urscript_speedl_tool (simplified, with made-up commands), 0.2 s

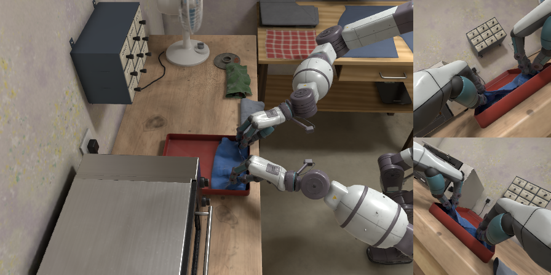R 91 983 866, -60 78 -19, -73 -63 -25, 0, tips 21 51 153, 30 63 155, 5 59 154. L 60 978 714, -66 72 20, 69 69 -21, 0, tips 20 -47 154, 31 -62 155, 6 -60 155. Base. Camera 1855, -3 74 67, 100 4 0

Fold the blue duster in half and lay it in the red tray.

right: speedl(in_tool([0.014, 0.006, 0.010, 0.03, 0.02, -0.02]), a=5)
right: rq_move(255)
right: set_thumb([0.000, 0.000, 0.000])
right: set_index([0.000, 0.000, 0.000])
right: set_middle([0.000, 0.000, 0.000])
left: speedl(in_tool([-0.002, 0.002, 0.001, 0.00, 0.00, 0.00]), a=5)
left: rq_move(255)
left: set_thumb([0.000, 0.000, 0.000])
left: set_index([0.000, 0.000, 0.000])
left: set_middle([0.000, 0.000, 0.000])
set_base([0.000, 0.000, 0.00])
